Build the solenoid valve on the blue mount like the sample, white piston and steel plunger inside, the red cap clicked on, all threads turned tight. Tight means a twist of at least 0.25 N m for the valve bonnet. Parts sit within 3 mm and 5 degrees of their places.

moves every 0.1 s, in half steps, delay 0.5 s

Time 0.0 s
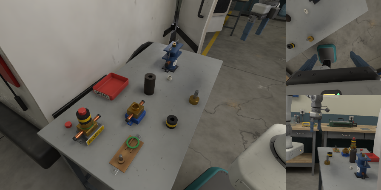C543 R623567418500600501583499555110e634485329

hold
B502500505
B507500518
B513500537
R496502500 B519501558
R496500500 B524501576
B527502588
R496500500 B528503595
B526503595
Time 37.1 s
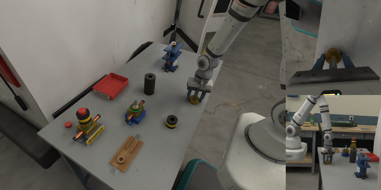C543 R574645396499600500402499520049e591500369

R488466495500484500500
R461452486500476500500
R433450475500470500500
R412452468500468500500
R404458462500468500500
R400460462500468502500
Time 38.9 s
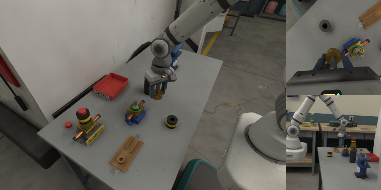C543 R514616374500600500415500447049e577495344

R482510493500470502500
R494512498500478500500
R498508500500488500500
hold
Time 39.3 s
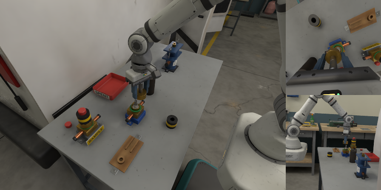C543 R499613369500600500430500429049e569499342

R500498500500498500500
hold
hold
R502510500
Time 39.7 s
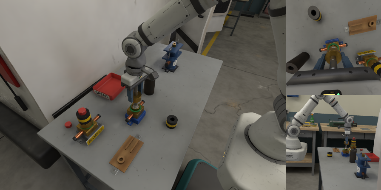C543 R497615368500600500440500420049e566501342

R504520500
R504528500
R502528500
R502530498
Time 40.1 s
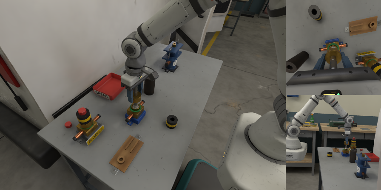C543 R497615368500600500441500420049e566501342

R502532498
R500528500
R500522500
R500514500
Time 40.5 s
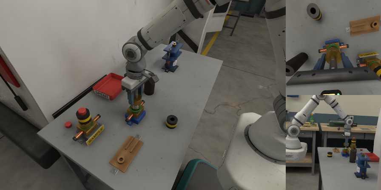C543 R498620368500600500440500420049e564503343

R502512500
R500508500
hold
hold
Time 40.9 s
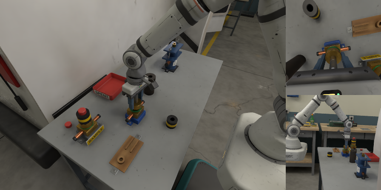C543 R497626368500600500440500420049e561505344

R502508500500546500500
R502508500500592500500
R502508500500616500500
R502508500500618500500
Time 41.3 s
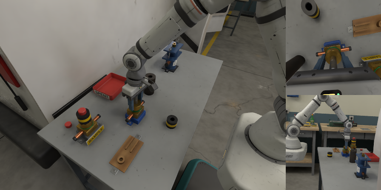C543 R497627368500600500440500420049e560505344

R502508500500618500500
R502508500502618500500
R502508500502618500500
R504508500502618498500
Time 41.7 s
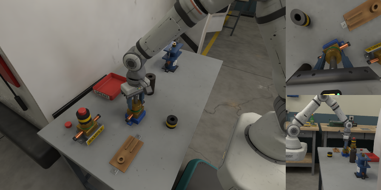C543 R497627368499600500405499468049e560505344

R504508500500618498500
R504508500500618498500
R504508500500618498500
R504508500500618498500
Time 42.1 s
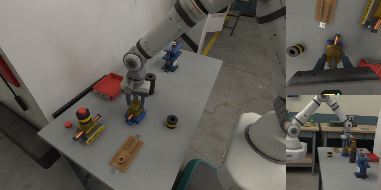C543 R497627368499600500408499538049e561505344

R504508500500618498500
R504508500500620498500
R504508498500620498500
R504508498500618498500
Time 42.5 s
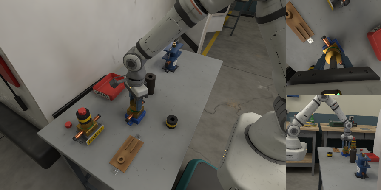C543 R497627368499600501466499594049e560505344

R504508498500618498500
R504508498500618498500
R504508498500618498500
R504508498500618498500
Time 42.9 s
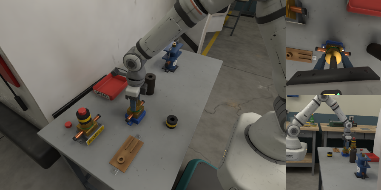C543 R497627368499600501546500589049e560505344

R504508498500618498500
R502508498498618498500
R502508498498618498500
R502508498498618498500
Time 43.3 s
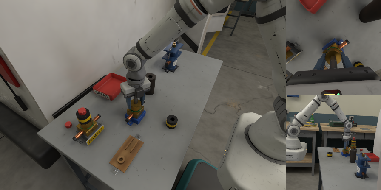C543 R497627368499600501596500527049e560505344

R502508498498618498500
R502508498498620498500
R502508498498620498500
R502508498498610498512
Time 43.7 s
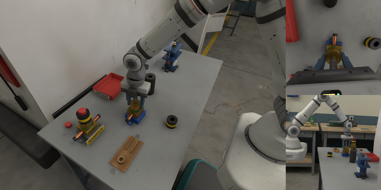C543 R497627368499600500585501447049e560505344

R502508498498572498500
R502508498498530498500
hold
hold
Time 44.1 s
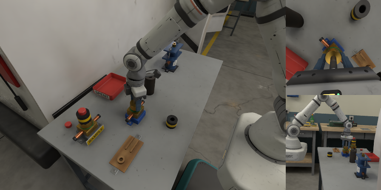C543 R497627368499600500518500402049e560505344

hold
hold
R500500500500458500500
R500498500500414500500
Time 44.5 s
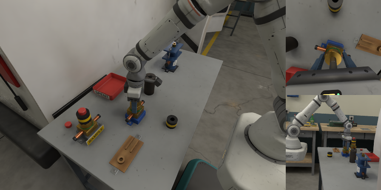C543 R498629368500600500487500401061e560506345

R500498500500392500500
R500498500498390500500
R500500500498390500500
R500500500498390500500
R500500500500390502500
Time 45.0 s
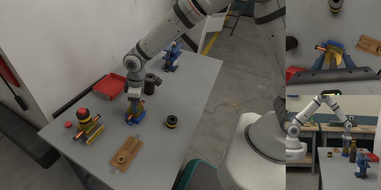C543 R498628368500600500506500400061e560506345

R502498500500390502500
R502498500498390500500
R500500500498390500500
R500500500500392500500
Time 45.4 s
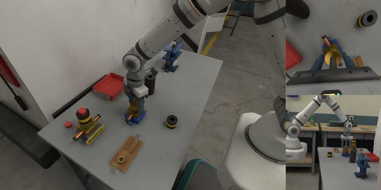C543 R498628368501600500574499433061e560506345

R500500500500392500500
R500498500500390500500
R500500500498390500500
R500500500498390500500
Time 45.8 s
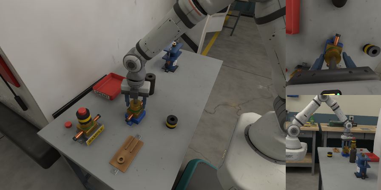C543 R498628368501600500600499504061e560506345

R500500500500390500500
R500498500500390502500
R500498500500390502500
R500498500500390500500
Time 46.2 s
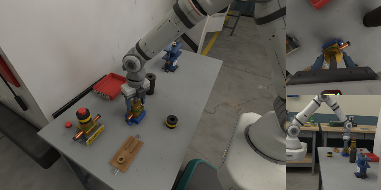C543 R498628368500600501569499573061e560506344

R500500500500390500500
R500500500498390500500
R502500500498390500500
R500500500500392500500
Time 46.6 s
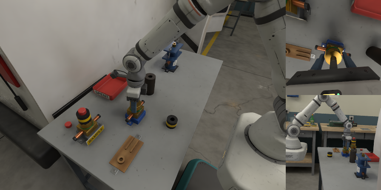C543 R498628368500600501498499600061e560505344

R500500500500392500500
R500498500500390500500
R500498500498390502500
R500498500498390502500
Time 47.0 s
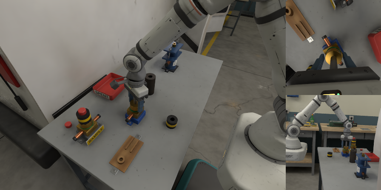C543 R498628368500600500428500570061e560506344

R502500500500390500500
R500500500500390500500
R500500500500398500500
R500498500500434500500
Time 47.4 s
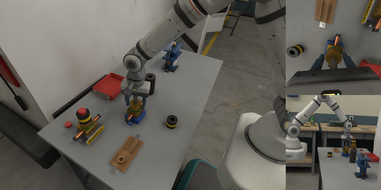C543 R498628368500600500400500500061e560505344

R500498500500472500500
hold
R500500500498500500479
hold
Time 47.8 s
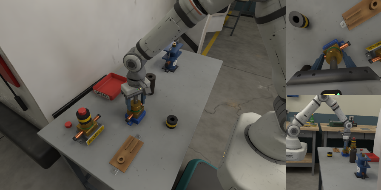C543 R498628368500600500434500425061e560506344

hold
hold
hold
hold
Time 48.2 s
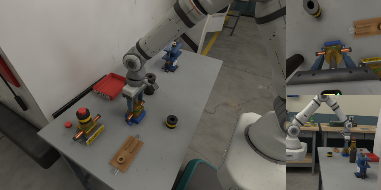C543 R497628368500600499444500417061e560506345

R500500500502508500500
R500500500502544500500
R500500500502584500500
R502500500502606500500
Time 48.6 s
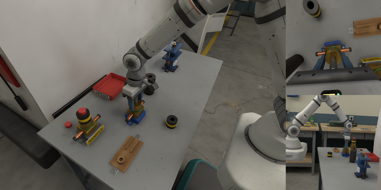C543 R498628368500600499444499417050e560506345

R502500500502608500500
R502500500502608498500
R502500500500610498500
R502500500500610498500
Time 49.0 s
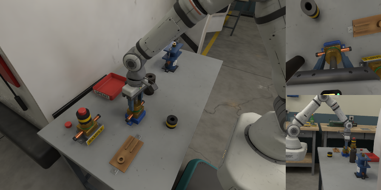C543 R498628368500600499429499430050e560506345

R502500500500610498500
R502500500500610498500
R502500500500610498500
R504500500500610498500
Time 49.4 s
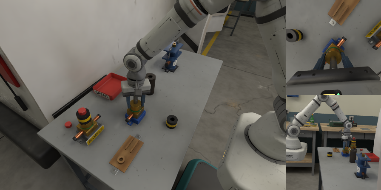C543 R497628368499600500400499498050e560505344

R504500500500610498500
R504500500500610498500
R504500500500612498500
R504500500500612498500
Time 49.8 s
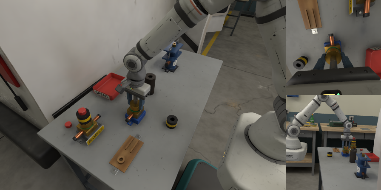C543 R497628368499600501428499569050e560505344

R504500500500610498500
R504500500500610498500
R504500498500610498500
R504500498500610498500
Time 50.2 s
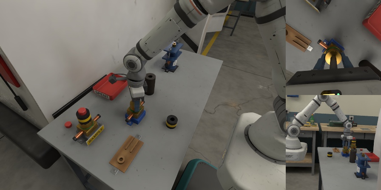C543 R497628368499600501497499600050e560505344

R504500498498610498500
R504500498498610498500
R504500498500610498500
R502500498500610498500
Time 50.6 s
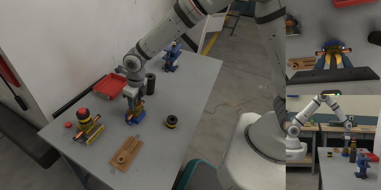C543 R497628368500600501575500566050e560506344

R502500498500610498500
R502500498500610498500
R502500498500610498500
R502500498500610498500
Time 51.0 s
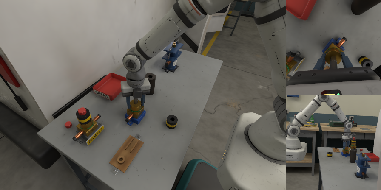C543 R497628368500600500600500504050e560506344

R502500498500610498500
R502500498500610498500
R502500498500604498512
R502500498500568500500
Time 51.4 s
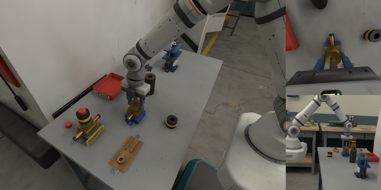C543 R497628368500600500574500433050e560506345

hold
hold
hold
hold
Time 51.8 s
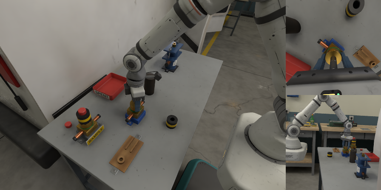C543 R498628368500600500507500400050e560506344

hold
hold
R500500500498458500500
R500500500498414500500
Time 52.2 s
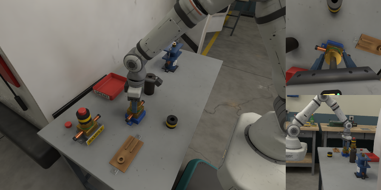C543 R498628368500600500486500401062e560505344

R500500502500392500500
R500500500500390500500
R500498500500390500500
R500498500498390500500
R500498500498390500500
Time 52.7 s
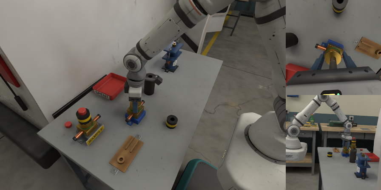C543 R498628368500600499514499401062e560506345

R500500500498390500500
R500500500500390502500
R500500500500390502500
R500500500500390500500
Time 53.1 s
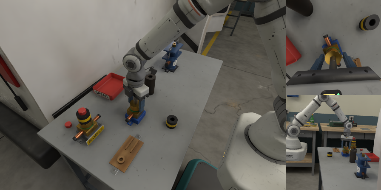C543 R498628368501600499585499448062e560506345

R500500500500390500500
R500500500498390500500
R502498500498390500500
R500500500500390500500
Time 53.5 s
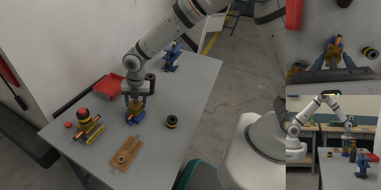C543 R498628368500600500599500513062e560506344

R500500500500390500500
R500500500500390500500
R500498500498392500500
R500500500498390500500
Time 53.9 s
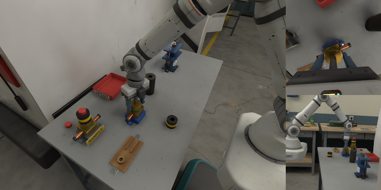C543 R498628368500600500561500579062e560506344

R500500500500390502500
R500500500500390502500
R500498500500390500500
R500500500500390500500
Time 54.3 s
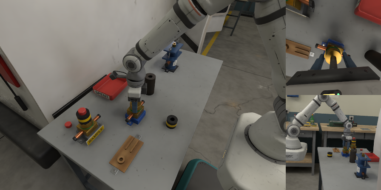C543 R498628368500600500479500598062e560506344

R500500500498390500500
R502500500498390500500
R500500500500390500500
R500500500500390502500
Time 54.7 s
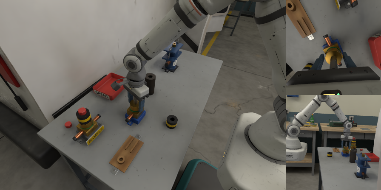C543 R498628368500600501422499563062e560506344

R500498498498390502500
R502498500498390500500
R500500500500398500500
R500500500500434500500
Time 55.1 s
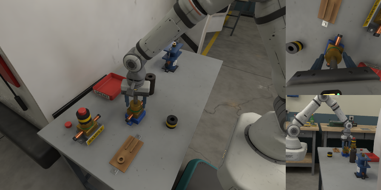C543 R498628368500600500402500480062e560506345

hold
R500498500500496500500
R500500500500500500479
hold
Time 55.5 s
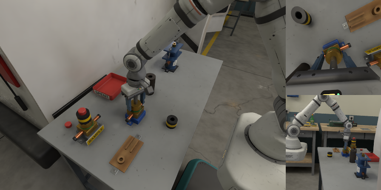C543 R498628368500600500435500424062e560506345

hold
hold
hold
hold
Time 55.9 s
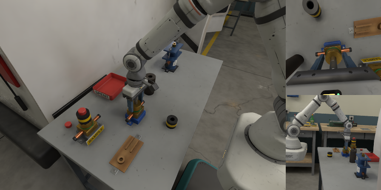C543 R498628368500600500444500417062e560506345

R500500500500506500500
R500500500500542500500
R500500500500584500500
R500500500502606500500
R500500500502610500500
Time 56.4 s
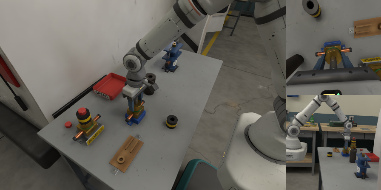C543 R498628368500600499444500417050e560506345

R502500502502610500500
R502500502502610498500
R502500502500610498500
R502500502500610498500
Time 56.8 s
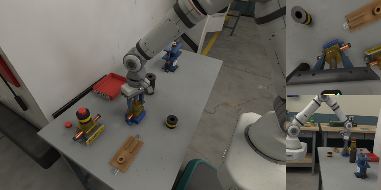C543 R498628368499600499412499452050e560506345

R502500502500610498500
R504500502500610498500
R504500502500610498500
R504500502500610498500
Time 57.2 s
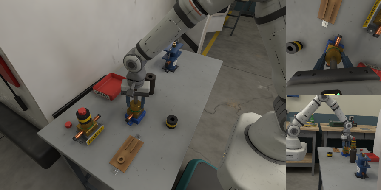C543 R497628368499600500404499528050e560506344

R504500500500610498500
R504500500500610496500
R504500500500610496500
R504500500500610498500
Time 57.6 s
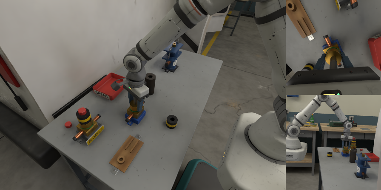C543 R497628368499600500451499587050e560506344

R504500500500610500500
R504500498500610498500
R504500498500610498500
R504500498500610498500
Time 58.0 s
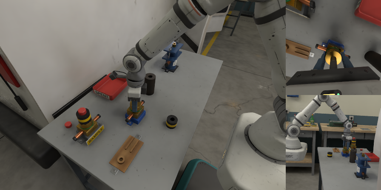C543 R497628368500600501535499594050e560506344

R504500498502610498500
R504500498502610498500
R504500498500610498500
R502500498500610498500
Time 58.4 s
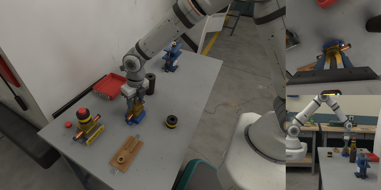C543 R497628368500600500586500551050e560506345

R502500498500610498500
R502500498500610498500
R502500498500610498500
R502500498500610498500
